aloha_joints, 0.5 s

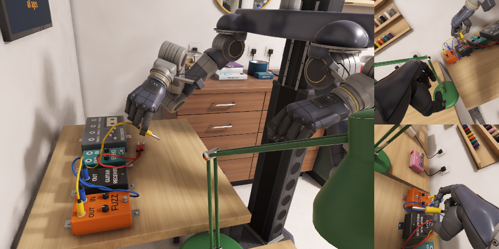R joints 7 52 -44 97 25 -83 -4, 550 21 180, 35 -8 -93, 63 75 17, 1, tips 17 34 106, 24 56 107, 7 45 62, -10 43 56, -22 42 51. L joints 80 35 -23 135 81 -113 0, 325 281 222, 20 -24 -95, -93 25 -26, 14, tips 17 -26 106, 17 -68 108, 6 -43 74, -10 -40 66, -21 -39 59. Torso joints 534. Base. Camera 760 566 475, -50 -76 -42, -85 53 6
[1.389, 0.606, -0.398, 2.356, 1.412, -1.970, -0.006, 0.15, 0.017, -0.026, 0.106, 0.017, -0.068, 0.108, 0.006, -0.043, 0.074, -0.010, -0.040, 0.066, -0.021, -0.039, 0.059, 0.121, 0.900, -0.769, 1.700, 0.433, -1.447, -0.078, 0.01, 0.017, 0.034, 0.106, 0.024, 0.056, 0.107, 0.007, 0.045, 0.062, -0.010, 0.043, 0.056, -0.022, 0.042, 0.051, 0.534, 0.000, 0.000, 0.000]

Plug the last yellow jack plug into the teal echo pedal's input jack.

[1.389, 0.610, -0.397, 2.356, 1.414, -1.970, -0.003, 0.15, 0.017, -0.026, 0.107, 0.017, -0.067, 0.108, 0.006, -0.043, 0.075, -0.010, -0.040, 0.067, -0.021, -0.039, 0.059, 0.517, 0.778, -0.919, 1.766, 0.426, -1.083, -0.744, 0.00, 0.019, 0.041, 0.102, 0.020, 0.050, 0.104, 0.007, 0.044, 0.063, -0.010, 0.043, 0.056, -0.022, 0.042, 0.050, 0.533, 0.000, 0.000, 0.000]
